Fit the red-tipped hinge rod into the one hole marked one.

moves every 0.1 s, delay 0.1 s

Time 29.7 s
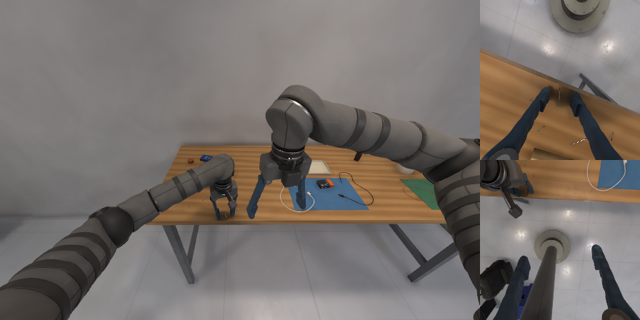C536 R524598325500600500598500522124e604554318 L484659367500600500404500471042e421598312

hold
hold
hold
hold
L500500500500481500496
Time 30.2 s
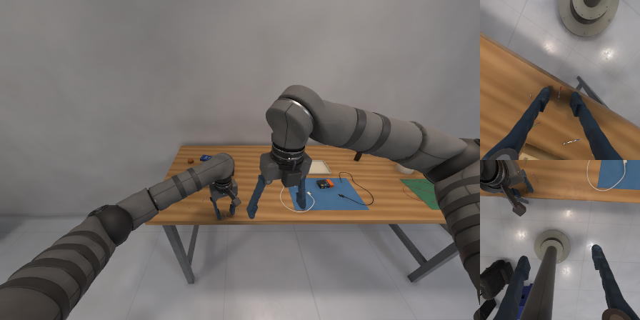C536 R524598325500600500598500522124e604554318 L484659367500600500408500461042e421597312

L500500501500463500460
L502501501500458500460
L503501502500464500460
L504503502500472500464
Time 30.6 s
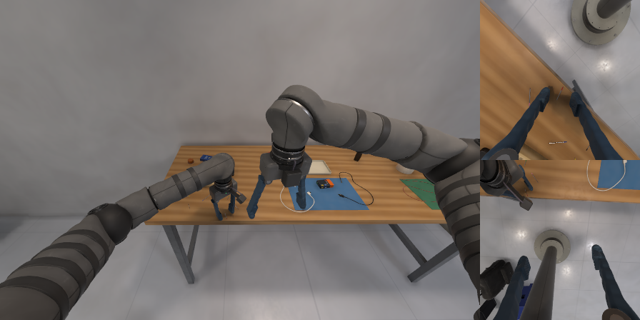C536 R524598325500600500598500522124e604554318 L484659367500600500424500435036e421596313

L504504502500475500500
L503505502500476500500
L503506501500477500500
L502508500500484500500
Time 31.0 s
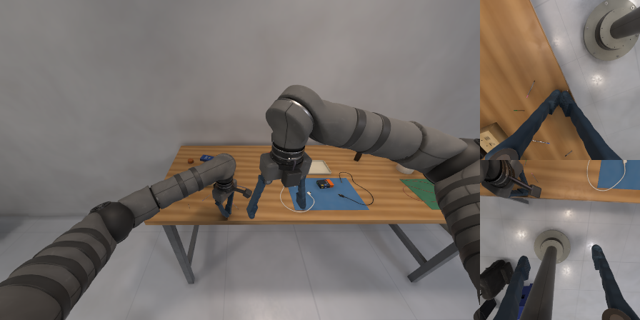C536 R524598325500600500598500522124e604554318 L486660368500600500449500414000e422595313

L500510499500491500500
L493508497
L486504495
L480502493
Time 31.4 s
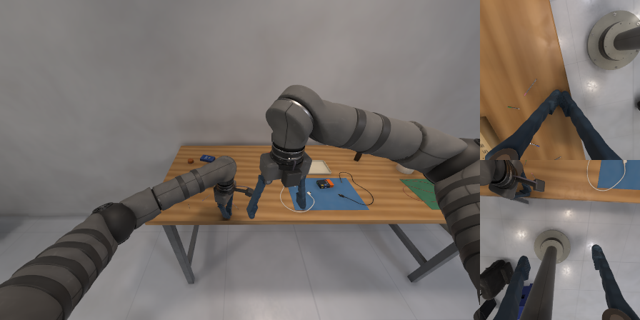C536 R524598325500600500598500522124e604554318 L486662368500600500462500408000e423596313

L478502492
L483498494
L491495497
L505494502
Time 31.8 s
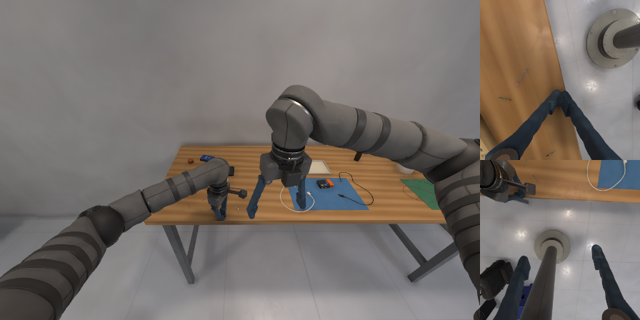C535 R524598325500600500598500522124e604554318 L480662365500600500462500407000e416596311

L513496505
L513502505
L507507503
L496507499
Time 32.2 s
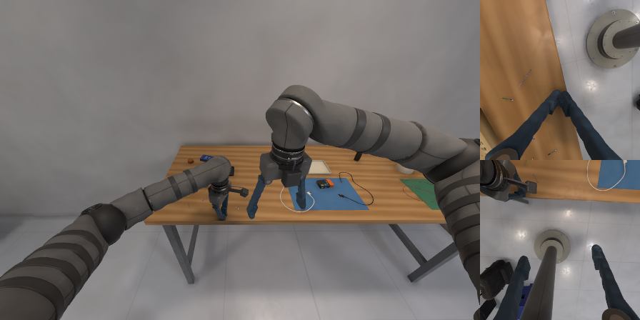C536 R524598325500600500598500522124e604554318 L482661366500600500462500408000e418596312

L488504495
L482502493
L481502492
L486502494
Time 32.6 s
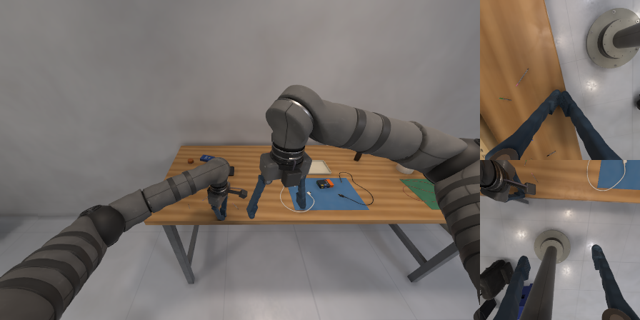C535 R524598325500600500598500522124e604554318 L480662365500600500462500408000e416596311

L490502496
L495498498
L498494499499500500540
L503491501500500500540
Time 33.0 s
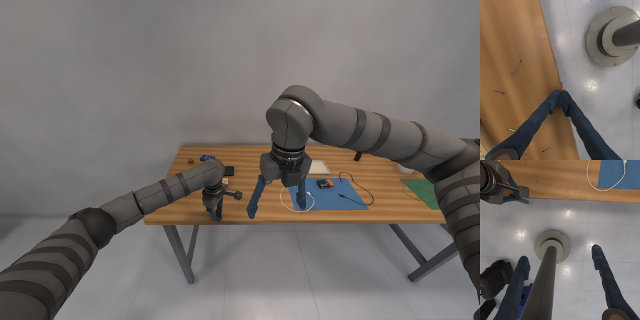C535 R524598325500600500598500522124e604554318 L476662364500600500462500408000e412597310

L507490503500500500540
L507492503500500500536
L504494502
hold
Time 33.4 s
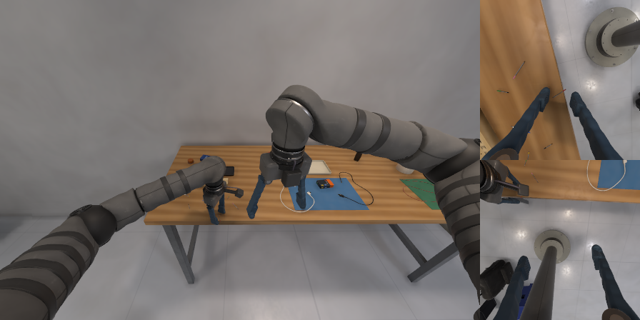C536 R524598325500600500598500522124e604554318 L477659364500600500462500408042e413595311

L500498500
hold
hold
hold
L501501501500501500460
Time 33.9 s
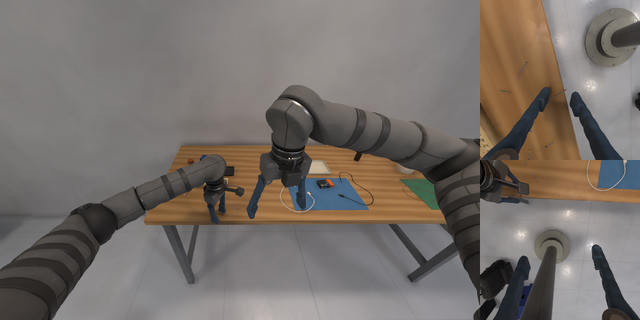C536 R524598325500600500598500522124e604554318 L478658364500600500462500408042e413594311

L503502502500501500460
L504504503500501500460
L504504503
L503505502500501500467
